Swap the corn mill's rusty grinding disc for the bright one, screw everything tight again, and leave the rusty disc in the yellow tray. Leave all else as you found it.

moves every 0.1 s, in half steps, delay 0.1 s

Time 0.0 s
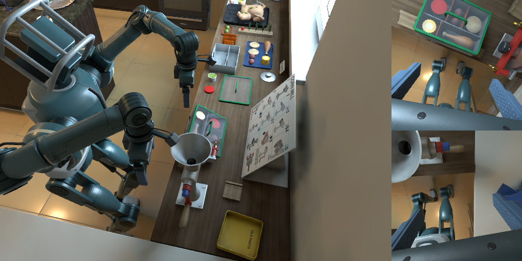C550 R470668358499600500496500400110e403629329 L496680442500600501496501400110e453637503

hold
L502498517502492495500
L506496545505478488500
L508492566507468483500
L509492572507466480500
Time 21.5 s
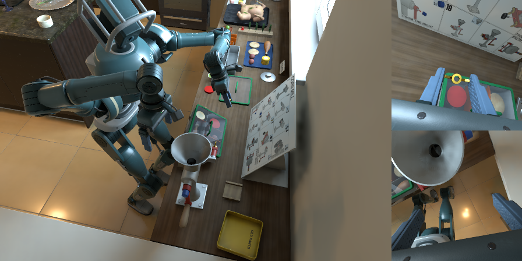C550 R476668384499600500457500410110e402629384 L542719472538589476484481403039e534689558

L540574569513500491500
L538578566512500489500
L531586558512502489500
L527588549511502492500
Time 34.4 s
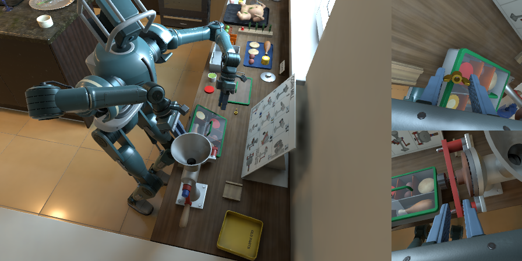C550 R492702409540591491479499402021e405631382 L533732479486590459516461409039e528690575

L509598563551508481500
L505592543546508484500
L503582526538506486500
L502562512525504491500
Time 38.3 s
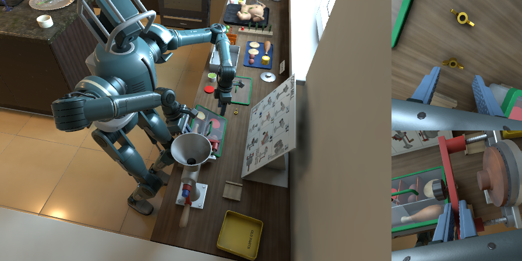C550 R499712419540591491479500402010e423637378 L533747489492599488515489402053e530691571

R494438535e497490506 L475412436461470528500
R481412510e463482504 L469414426461470528500
R470400491e444486496 L466420416462470527500
R465398478e436494491 L466426407462472527500
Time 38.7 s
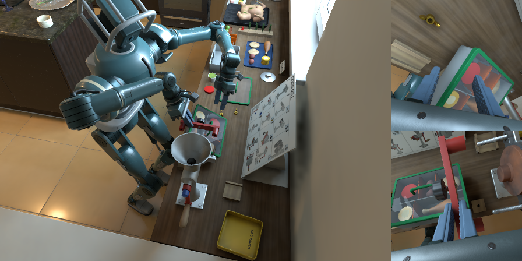C550 R499702428540591492479501402010e425636380 L528728477479589459540470413053e529689573

R461404466e435504490 L463436402464472526500
R458410457 L464444399463472524500
R454416448 L462452396465474523500
R448426437 L461462394467476523500
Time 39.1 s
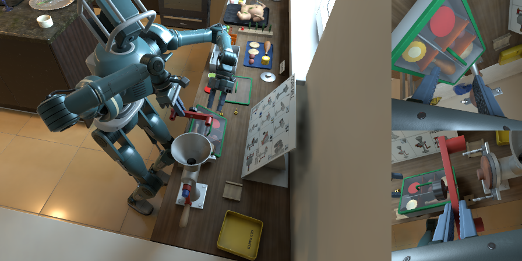C550 R491682421540591492479501402010e411636377 L521714457475570434563460433053e531690567

R443442428 L462472391468476522500
R439458421 L462484391468474522500
R436472416 L463494390470476521500
R433484414 L464504392471478518500
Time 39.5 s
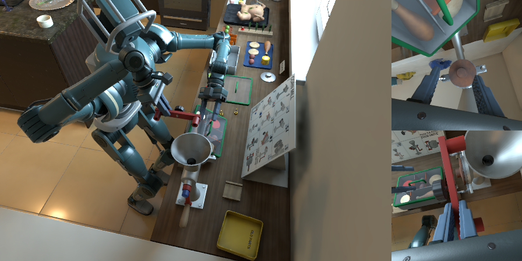C550 R478668406540591493480501402010e395647372 L511707432479546414581460458053e534696551

R435492417 L467514393473478517500
R444494430 L473520396475480516500
R459492449 L482522408480484513500
R480496475 L491522428490490507500
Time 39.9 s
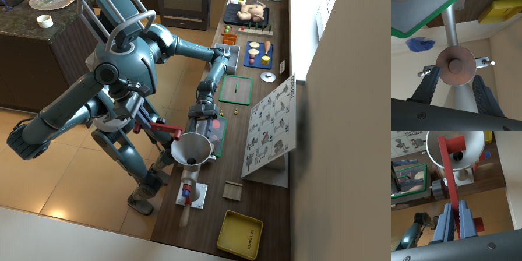C550 R466666392541591493480501402010e387657369 L505709413485529405590464475053e532707536

R493498492 L497516452496494502460
L501510477499498498460
L502504495499500498460
L500500500500500500460
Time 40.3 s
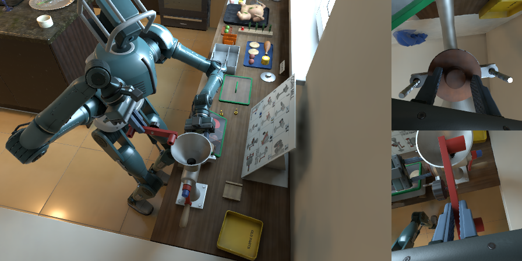C550 R463666388540591492480501402010e385659369 L503711402488524404592466481042e528715526

L501500502500498500467
hold
L501500502500500500500
hold
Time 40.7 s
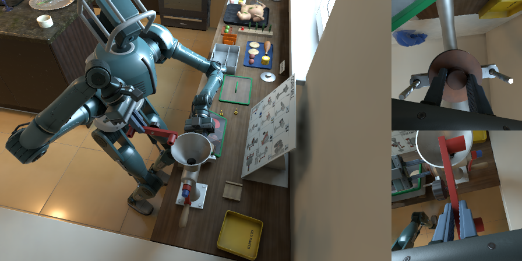C550 R464666388540591492480501402010e385659369 L503712402489524403592466481032e528715526

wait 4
L503500501
hold
hold
L509500529504500498500e513482527
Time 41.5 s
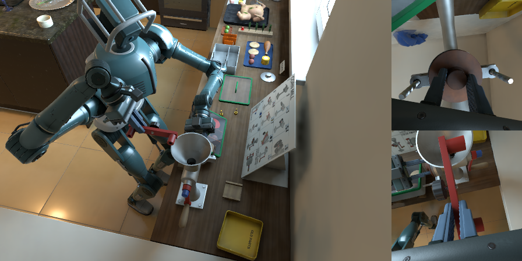C550 R463666388540591492480501402010e385659369 L503712402488524404592466480032e528715526

L515500558509502495500
R501498502 L519500574517506489500
L518496572524512485500
L524492569529514482500
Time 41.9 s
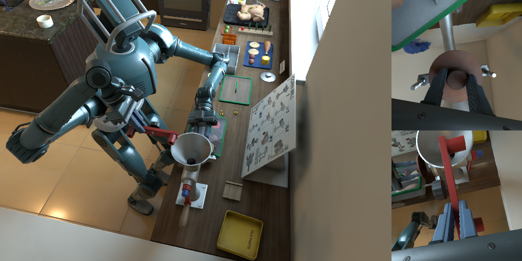C550 R464666388540591492480501402010e385659369 L507712413487533406590463475032e532709535

L527488567531514481500
L531484565530514479500
L534480563530514479500
L538480561531514481500
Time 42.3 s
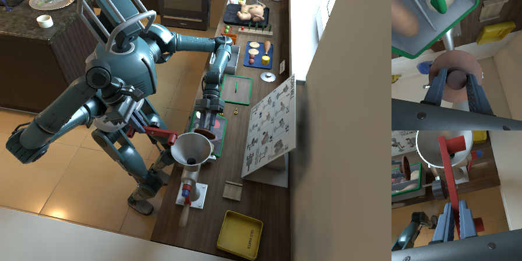C550 R464666388540591492480501402010e385659369 L513711426485555418581459458032e535692544

L541478560531514481500
L544476556531514481500e498448513
L547474554531514481500
L548472551531514481500
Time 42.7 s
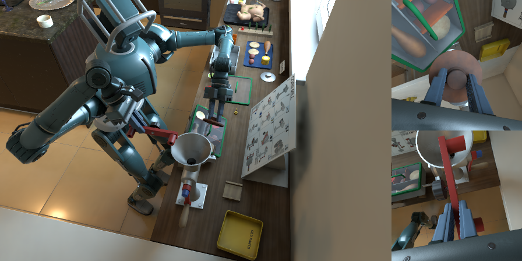C550 R464666388540591492480501402010e385659369 L522708438487574434571460442032e535682549

L550472550528514480500
L552470547528514480500
L555470543531514481500
L557470538531512481500
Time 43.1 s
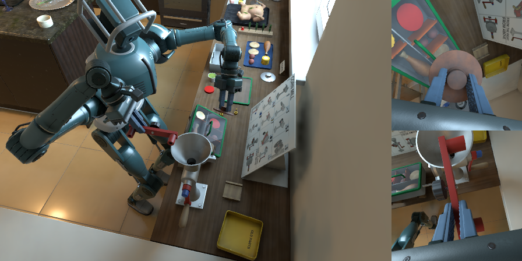C550 R464666388540591492480501402010e385659369 L533703448493587452559465427032e535673548

L559470534531512481500
L561468533531514481500
L561466528530514479500
L562466526530512479500
